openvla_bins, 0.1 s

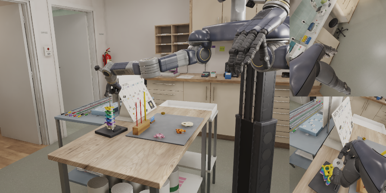R -227 -3 1473, -33 86 38, 44 -22 87, 14, tips 17 26 107, 18 64 108, 6 45 66, -10 42 58, -21 41 53. L 261 -75 575, 4 97 23, 92 -12 38, 96, tips 15 12 123, 21 -106 124, 4 -106 125, -13 -107 122, -28 -104 102. Base. Camera 565, -4 -97 -23

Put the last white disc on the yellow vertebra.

128 130 128 128 128 128 28 128 128 128 128 128 128 128 128 128 128 128 128 128 128 128 128 128 128 128 128 128 255 128 128 128 128 128 128 128 128 128 128 128 128 128 128 128 128 128 128
